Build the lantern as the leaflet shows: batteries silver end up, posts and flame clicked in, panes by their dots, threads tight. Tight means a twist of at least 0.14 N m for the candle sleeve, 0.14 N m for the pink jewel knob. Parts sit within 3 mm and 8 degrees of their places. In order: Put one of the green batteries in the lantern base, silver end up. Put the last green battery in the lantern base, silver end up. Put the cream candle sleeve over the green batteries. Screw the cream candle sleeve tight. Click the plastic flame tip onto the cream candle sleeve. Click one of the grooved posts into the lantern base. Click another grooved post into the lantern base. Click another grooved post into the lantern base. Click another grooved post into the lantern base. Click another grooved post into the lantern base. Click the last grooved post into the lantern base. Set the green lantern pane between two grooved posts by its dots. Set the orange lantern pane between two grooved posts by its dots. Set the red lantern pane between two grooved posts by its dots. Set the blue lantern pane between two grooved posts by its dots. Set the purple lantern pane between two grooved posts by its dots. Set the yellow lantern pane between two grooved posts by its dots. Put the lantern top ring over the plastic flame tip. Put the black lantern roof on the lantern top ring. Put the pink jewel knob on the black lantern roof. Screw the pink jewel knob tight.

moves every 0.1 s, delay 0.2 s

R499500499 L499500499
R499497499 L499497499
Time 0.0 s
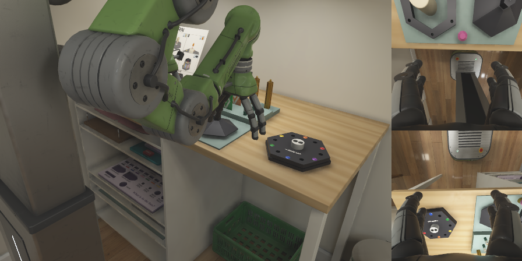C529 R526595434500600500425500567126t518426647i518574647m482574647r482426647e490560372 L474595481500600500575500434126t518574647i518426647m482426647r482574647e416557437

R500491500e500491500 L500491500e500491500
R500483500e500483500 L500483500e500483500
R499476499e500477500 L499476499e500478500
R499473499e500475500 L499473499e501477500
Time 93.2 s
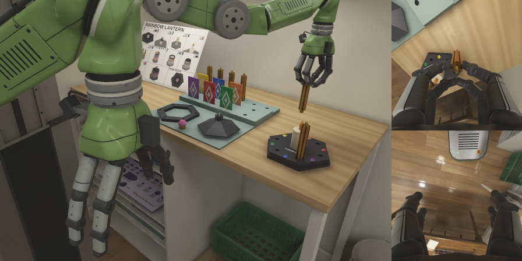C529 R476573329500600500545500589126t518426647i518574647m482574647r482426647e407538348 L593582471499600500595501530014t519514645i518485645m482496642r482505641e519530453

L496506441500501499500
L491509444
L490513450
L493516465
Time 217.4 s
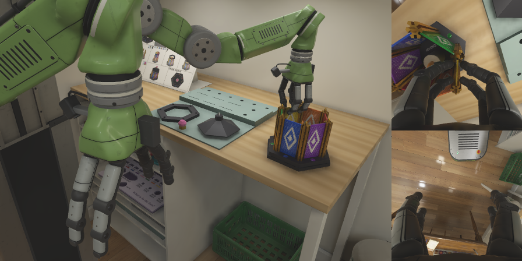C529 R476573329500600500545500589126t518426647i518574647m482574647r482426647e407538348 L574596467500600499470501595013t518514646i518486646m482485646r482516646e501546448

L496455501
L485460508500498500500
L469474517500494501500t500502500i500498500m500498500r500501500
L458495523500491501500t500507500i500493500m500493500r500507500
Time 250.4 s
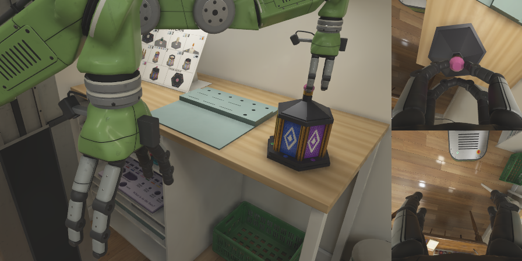C529 R476573329500600500545500589126t518426647i518574647m482574647r482426647e407538348 L583574450500600500554500584023t518519645i518480646m482496640r482506641e507523442

L491502495500556500500i502548467
L490502497500556500500i502548467
L490502499500556500500i502548467
L489502500500556501500i502548467
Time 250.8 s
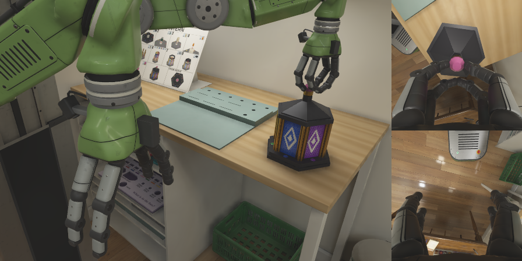C529 R476573329500600500545500589126t518426647i518574647m482574647r482426647e407538348 L579574447501600500600499506023t518519645i518480646m482496640r482506641e503521441

L490502502500556501500i502548467
L490502504500556501500i502548467e492502501
L491502506500556500500i502548467e493504502
L493502507500556500500i502548467e495503503
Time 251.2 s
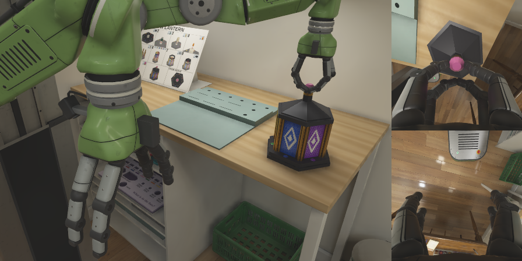C529 R476573329500600500545500589126t518426647i518574647m482574647r482426647e407538348 L575574449501600501572500430023t518519645i518481646m482496640r482506641e499519441

L494502507500552501500i502548467
L496502507500544501500t500474488i502539478m500524485r500475485e500501503
L498501504500527501500t500491497i501515495m500509496r500491496e501503502
L498501501500510501500t500501500i500500501m500500501r500500501
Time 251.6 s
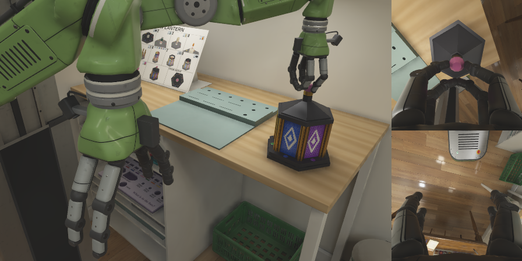C529 R476573329500600500545500589126t518426647i518574647m482574647r482426647e407538348 L574574451501600500515500401023t518519645i518480646m482496640r482506641e498520442

L498501500t500501500i500499500m500499500r500501500
L498500500t500502500i500499500m500499499r500501499
Lt500502500i500499499m500499499r500501499
L498498500t500505500i500496500m500493501r500507501
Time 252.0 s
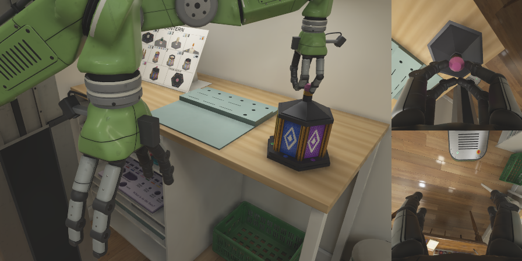C529 R476573329500600500545500589126t518426647i518574647m482574647r482426647e407538348 L574574452500600500506500400028t518521646i518478647m482494642r482508642e498520442

Lt500506501i500495500m500485504r500513504
L499497499500497500500t500504501i500497500m500484504r500514504
L499498497500484500500t500500501m500487503r500511503
L500499495500468500500t500499500m500493502
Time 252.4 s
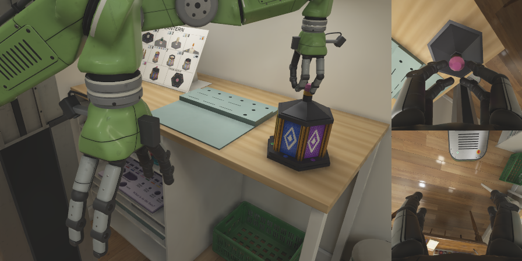C529 R476573329500600500545500589126t518426647i518574647m482574647r482426647e407538348 L574573451500600500510500401038t518527647i518474646m482480645r482521645e498520442

L501499493500455499500m500496501r500504501
L503499492500448499500
L505499493500445500500
L506499494500444500500
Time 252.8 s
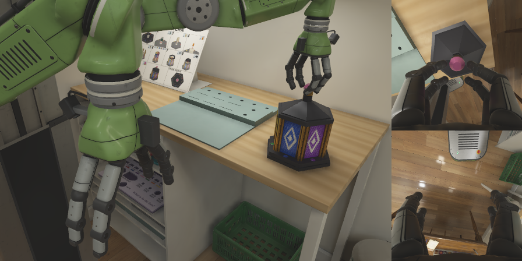C529 R476573329500600500545500589126t518426647i518574647m482574647r482426647e407538348 L575573449500600500563500423037t518526646i518474646m482475646r482526646e499523441

L507499496500444499500
L508499498500444499500
L508498500500444500500
L507499502500444500500
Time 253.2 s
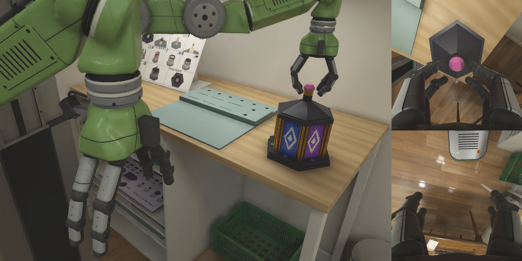C529 R476573329500600500545500589126t518426647i518574647m482574647r482426647e407538348 L579573447500600500600500506037t518526646i518474646m482474646r482526646e503527441

L506499504500444499500
L506499506500444499500
L504499507500445499500
L503499507500445500500
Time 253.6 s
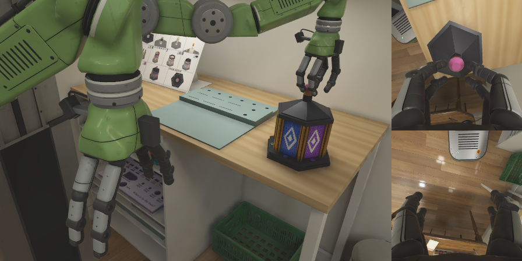C529 R476573329500600500545500589126t518426647i518574647m482574647r482426647e407538348 L582573450500600500562500578037t518526646i518474646m482474646r482526646e508530442

L501499508500444500500
L500498509500444499500
L497499509500444499500
L495499508500445500500
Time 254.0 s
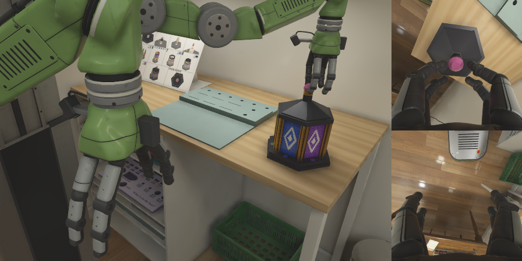C529 R476573329500600500545500589126t518426647i518574647m482574647r482426647e407538348 L583573453500600500483500599037t518526646i518474646m482474646r482526646e510533443

L493499507500444500500
L493498506500444500500
L491499505500444500500
L490499504500445500500
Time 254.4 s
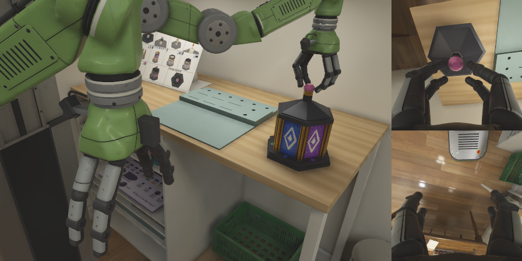C529 R476573329500600500545500589126t518426647i518574647m482574647r482426647e407538348 L581573456500600500416500554037t518526646i518474646m482474646r482526646e509536445

L489500502500445500500
L490499499500445500500
L490499497500449500500
L492499496500456500500
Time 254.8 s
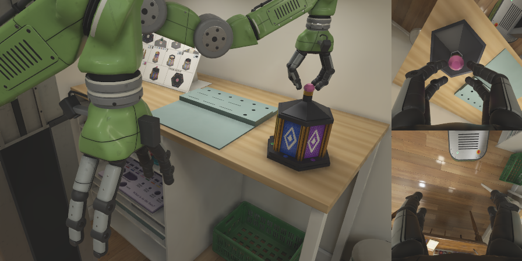C529 R476573329500600500545500589126t518426647i518574647m482574647r482426647e407538348 L578573457500600500401500484037t518526646i518474646m482474646r482526646e507539445

L495499497500474500500
hold
L498499500500499500500
hold
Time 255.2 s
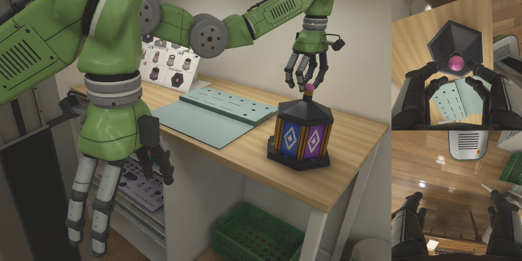C529 R476573329500600500545500589126t518426647i518574647m482574647r482426647e407538348 L576573456500600500417500445037t518526646i518474646m482474646r482526646e505539445

hold
L499499499
L500499498500499500500t500498500i500502500m500502500r500498500
Lt500492500i500508500m500507500r500492500e501498499
L499500499t500488500i500511500m500511500r500488500
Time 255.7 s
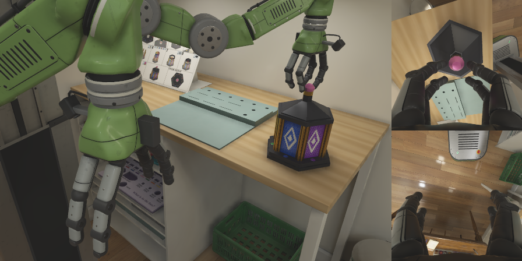C529 R476573329500600500545500589126t518426647i518574647m482574647r482426647e407538348 L576573456500600500417500444035t518525646i518475646m482475646r482525646e505539444

Lt500492500i500508500m500508500r500492500
Lt500488495i500518493m500516494r500484493
Lt500476487i500536480m500531482r500469481
Lt500467479i500548467m500539472r500461471
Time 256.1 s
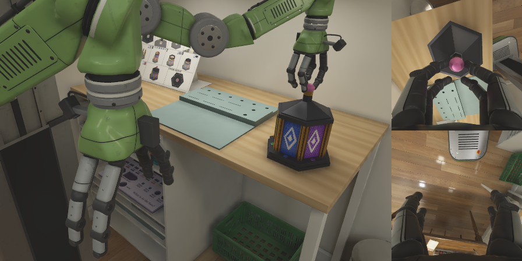C529 R476573329500600500545500589126t518426647i518574647m482574647r482426647e407538348 L576573455500600500417500444025t518519647i518478647m482486645r482513645e505538444

Li500546469m500529479r500471479
Lt500464480i500548468m500531479r500469479
L498499500
Lt500465480
L499500500
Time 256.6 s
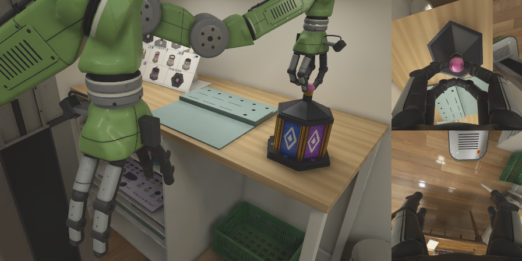C529 R476573329500600500545500589126t518426647i518574647m482574647r482426647e407538348 L576574456500600500417500444023t518519646i518480646m482495641r482504640e505538444

L499501500
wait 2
L501501501500516500500e499494500
L503501503500533500500e499485500
L505501503500545500500
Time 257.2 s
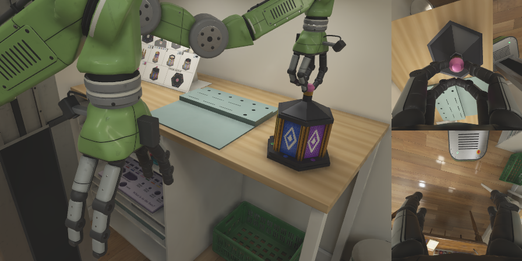C529 R476573329500600500545500589126t518426647i518574647m482574647r482426647e407538348 L576574456500600500412500452023t518519646i518480646m482495641r482504640e505538444

L506501502501552500500
L507501500501554500500e504487499
L507501498500555500500
L506501497500556500500
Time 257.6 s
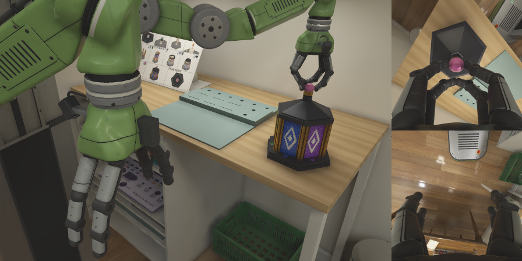C529 R476573329500600500545500589126t518426647i518574647m482574647r482426647e407538348 L579574456500600500402500522023t518518645i518480646m482495641r482504640e506531445

L505501496501555500500
L504501494501555500500
L503501493500555500500
L502501493500556500500
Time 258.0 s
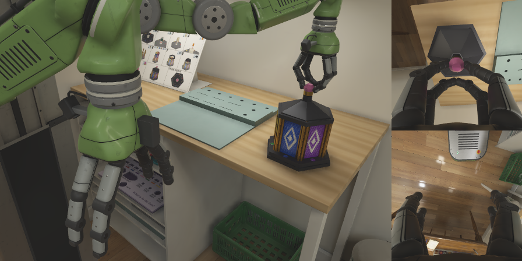C529 R476573329500600500545500589126t518426647i518574647m482574647r482426647e407538348 L583574454500600500459500591023t518518645i518480646m482495641r482504640e507527444

L500501492500556500500e499489496
L498501492501556500500e497489496
L497501493500556500500e496494496
L495501493500555500500
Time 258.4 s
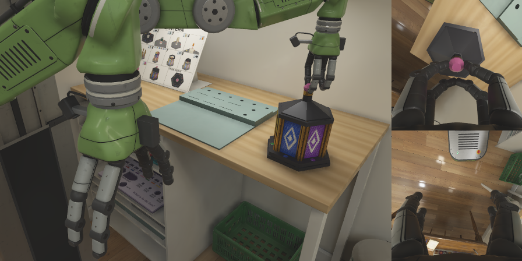C529 R476573329500600500545500589126t518426647i518574647m482574647r482426647e407538348 L583574451500600500539500592023t518518645i518480646m482495641r482504640e507522442

L494501494500555500500
L493501495500556500500
L492501497500556500500
L491501499500555500500
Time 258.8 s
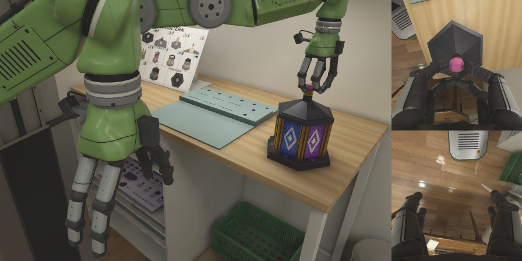C529 R476573329500600500545500589126t518426647i518574647m482574647r482426647e407538348 L580574448500600500594500533023t518518645i518480646m482495641r482504640e505520441

L491501500500555500500e491501499
L491501501500556500500e491505500
L491501503500555500500e492502501
L492501505500555500500e493499502
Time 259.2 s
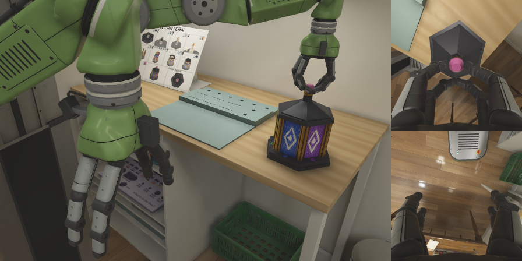C529 R476573329500600500545500589126t518426647i518574647m482574647r482426647e407538348 L577574448500600501589500454023t518518645i518480646m482495641r482504640e501520441

L493501506500555501500e495502502
L494501506500551501500e497502503
L496501506500543501500t500473487i500539479m500525484r500476485
L498501504500526500500t500490497i500515495m500509496r500491496
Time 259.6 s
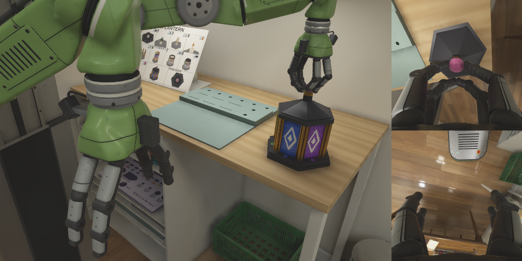C529 R476573329500600500545500589126t518426647i518574647m482574647r482426647e407538348 L575574450500600501531500405023t518518645i518480646m482495641r482504640e499520441

L498500501499510500500t500501500i500500501m500500501r500500501
Lt500501500i500499500m500499500r500501500
L499500500t500502499i500499499m500499499r500501499
L499499500t500502500i500499500m500499499r500501499
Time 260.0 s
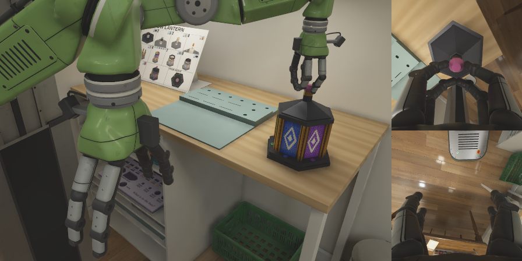C529 R476573329500600500545500589126t518426647i518574647m482574647r482426647e407538348 L574574451501600500516500401027t518520646i518477647m482493643r482506642e498519442

Lt500506500i500496500m500492501r500508501
L498497500t500506500i500495500m500487503r500514503
L498497499501497500500t500504501i500496500m500486504r500515504
L499498497501484500500t500500501i500499500m500489503r500512504
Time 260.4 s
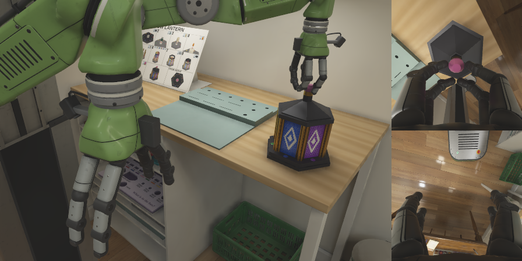C529 R476573329500600500545500589126t518426647i518574647m482574647r482426647e407538348 L575574451500600500517500401038t518527646i518473646m482483644r482516643e498519442

L500499495500468500500i500501500m500493502r500508502
L502499494499455500500
L504499494500448499500
L506498494500445499500m500499500
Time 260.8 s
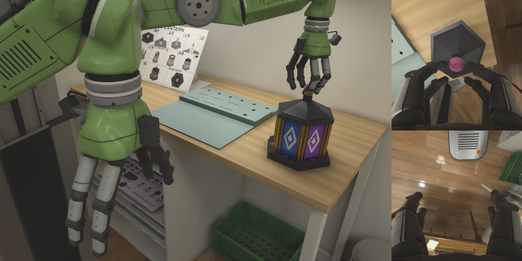C529 R476573329500600500545500589126t518426647i518574647m482574647r482426647e407538348 L576574449500600500564500423037t518526647i518473646m482475646r482526646e499521441

L506499495500445500500t500501500
L506499497500444500500
L506499499500444500500
L507499501500444499500
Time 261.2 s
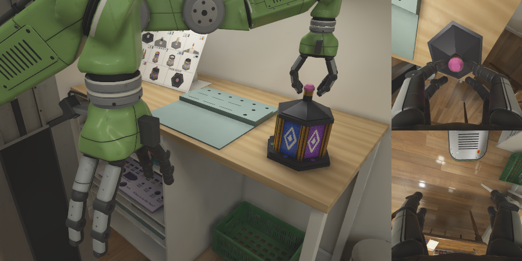C529 R476573329500600500545500589126t518426647i518574647m482574647r482426647e407538348 L579574448500600500600500496038t518527647i518473646m482474646r482526646e503525441

L507499503500444499500
L505499505500445500500
L504499506500445500500
L503499507500444499500
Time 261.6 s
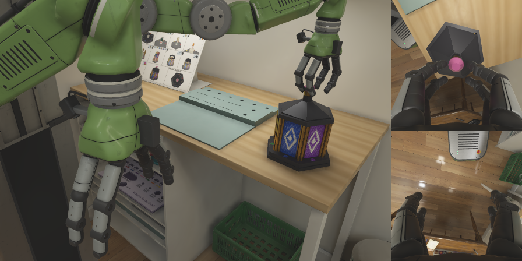C529 R476573329500600500545500589126t518426647i518574647m482574647r482426647e407538348 L582574449500600500570500571038t518527647i518473646m482474646r482526646e507528442

L502499507500444499500
L500498508500444500500
L498498508500444500500
L496499508500444499500
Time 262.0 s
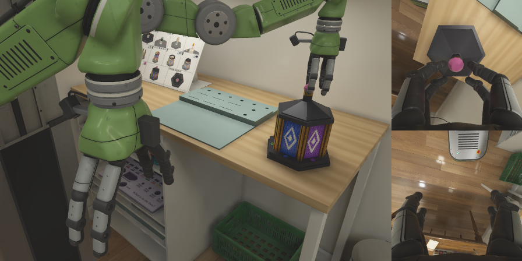C529 R476573329500600500545500589126t518426647i518574647m482574647r482426647e407538348 L583574452500600500504500600038t518527647i518473646m482474646r482526646e509531443

L495499507500445499500
L493499506500444500500
L492499505500444500500e496501502
L491499503500444500500e493497501
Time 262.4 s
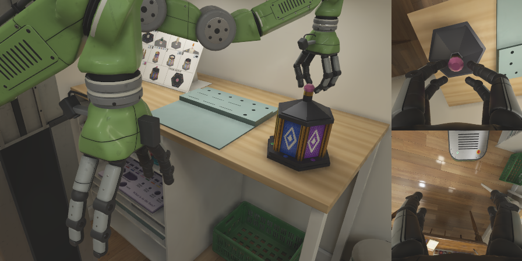C529 R476573329500600500545500589126t518426647i518574647m482574647r482426647e407538348 L581573456500600500422500562038t518527647i518473646m482474646r482526646e509535445

L490499502500444500500e493498501
L490499500500444500500e493500500
L490499498500445500500e492499499
L492499497500449500500e493499498
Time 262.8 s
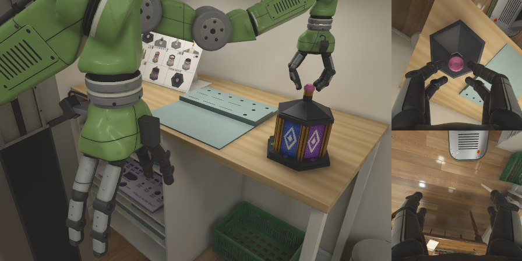C529 R476573329500600500545500589126t518426647i518574647m482574647r482426647e407538348 L578574457500600500400500494038t518527647i518473646m482474646r482526646e506534445

L493499496500456499500e496504498
L496499497500474499500e499504499
L497500499500491500500
L498499500
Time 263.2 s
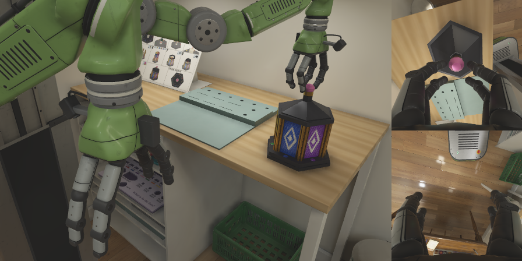C529 R476573329500600500545500589126t518426647i518574647m482574647r482426647e407538348 L576574455500600500423501437038t518527647i518473646m482474646r482526646e503535444

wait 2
L499499500
Lt500497500i500502500m500502500r500498500
Lt500491500i500508500m500508500r500493500
Lt500488500i500511500m500512500r500489500
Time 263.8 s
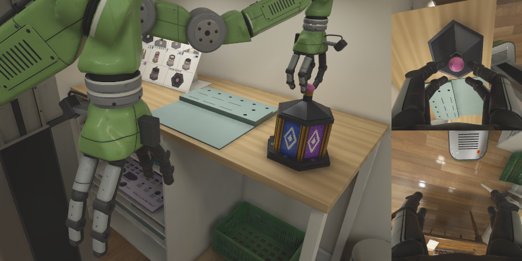C529 R476573329500600500545500589126t518426647i518574647m482574647r482426647e407538348 L576574455500600500423500436035t518525647i518474646m482475646r482525646e503535444

Lt500492500i500511500m500511500r500489500
Lt500494497i500509497m500507497r500493498
L499500500t500480490i500529486m500523487r500478488
Lt501468482i500544472m500536475r500464476
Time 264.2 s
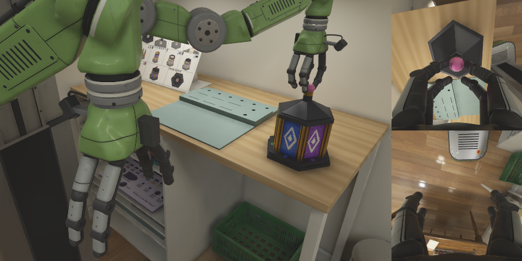C529 R476573329500600500545500589126t518426647i518574647m482574647r482426647e407538348 L576574455500600500423500437026t518520647i518479647m482488645r482513645e503535444

Lt501465479i500547468m500534475r500466475
L498499500t500463479i500548468m500530479r500469479
hold
hold
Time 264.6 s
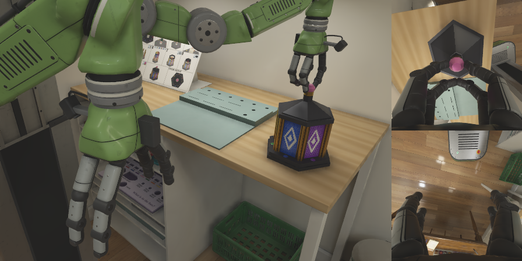C529 R476573329500600500545500589126t518426647i518574647m482574647r482426647e407538348 L576574455500600500423500437023t519518646i518480646m482496640r482505640e503535444

Li500549467r500469478
L499500500
L499501500
hold
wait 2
